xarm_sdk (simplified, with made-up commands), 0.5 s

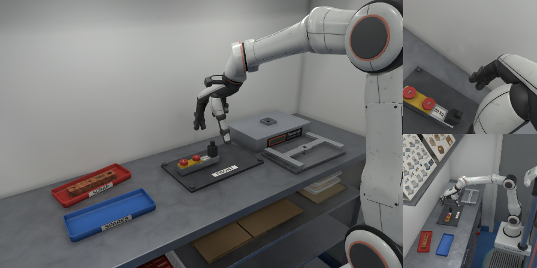R 673 31 135, -2 0 -100, 99 14 -2, 136, tips 21 -15 175, 33 148 177, 8 141 178, -14 57 94, -30 55 85. Base. Camera -151 450 531, 83 -38 -40, -43 -90 -3
arm.set_servo_cartesian([672.6, 30.8, 135.2, -178.8, -0.3, 98.0])
arm.set_gripper_position(850)
arm.move_thumb(21.4, -15.3, 175.3)
arm.move_index(32.8, 147.6, 177.4)
arm.move_middle(7.9, 141.1, 178.2)
arm.move_ring(-13.9, 57.2, 93.6)
arm.move_little(-30.4, 55.3, 84.6)
base.move(0.0, 0.0, 0.0)

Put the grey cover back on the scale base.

arm.set_servo_cartesian([681.5, 5.5, 133.4, -178.8, -0.3, 98.0])
arm.set_gripper_position(746)
arm.move_thumb(21.4, 0.2, 177.1)
arm.move_index(33.6, 138.0, 177.9)
arm.move_middle(9.2, 137.0, 178.1)
arm.move_little(-30.2, 55.4, 84.8)
base.move(-0.1, 0.0, 0.0)
